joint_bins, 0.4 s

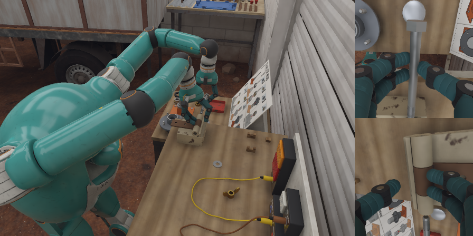R joints 141 -10 -78 56 96 -86 -89, 357 305 89, 32 4 -95, -94 -8 -32, 32, tips 0 -25 145, 12 23 147, -12 23 147. L joints -40 97 68 114 -76 93 30, 332 469 66, 0 -1 -100, 99 12 0, 5, tips 0 12 145, 12 -11 146, -12 -11 146. Torso joints 428. Base. Camera 563 -453 692, -29 74 -61, 93 37 0

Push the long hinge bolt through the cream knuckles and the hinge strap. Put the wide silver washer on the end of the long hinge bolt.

129 152 139 139 152 97 202 65 128 128 128 128 130 128 128 130 128 130 132 127 135 130 125 139 0 128 128 128 128 128 128 128 128 128 128 128 128 128
